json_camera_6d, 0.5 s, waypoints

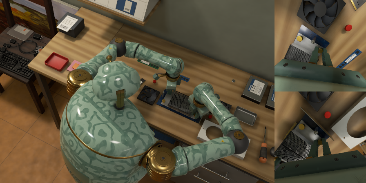R 293 118 1593, -2 55 83, 50 73 -47, 15. L 172 -5 1671, -3 56 83, 12 -82 56, 15. Base. Camera 1419, 2 -56 -83
{"right": {"position": [0.293, 0.118, 1.593], "rotation": [0.868, -0.402, 0.293, 0.497, 0.729, -0.470], "gripper": 0.015}, "left": {"position": [0.172, -0.005, 1.671], "rotation": [-0.992, -0.117, 0.048, 0.123, -0.821, 0.558], "gripper": 0.015}, "base": [0.000, 0.000, 0.000]}

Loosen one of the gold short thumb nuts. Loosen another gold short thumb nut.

{"right": {"position": [0.293, 0.118, 1.594], "rotation": [-0.146, -0.825, 0.546, 0.989, -0.112, 0.096], "gripper": 0.011}, "left": {"position": [0.171, -0.004, 1.671], "rotation": [-0.476, 0.718, -0.508, -0.879, -0.407, 0.247], "gripper": 0.011}, "base": [0.000, 0.000, 0.000]}
